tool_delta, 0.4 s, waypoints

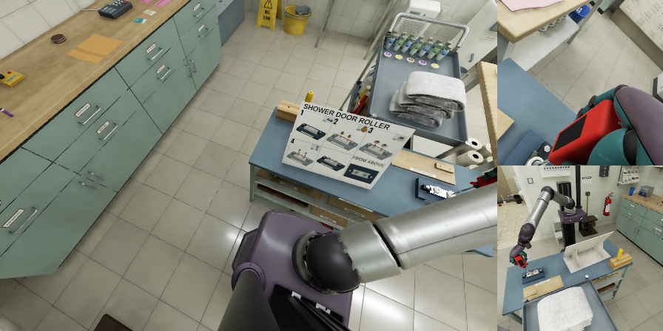R 875 600 240, 2 100 1, 96 -2 -28, 36, tips 14 21 124, 21 72 126, 4 73 125, -12 69 122, -28 69 110. Base. Camera 1580, 0 90 44, 100 0 0

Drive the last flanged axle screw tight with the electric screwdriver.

R498499509501500501484t501528492i499484496m500491498r500496500l500500500 B500500500
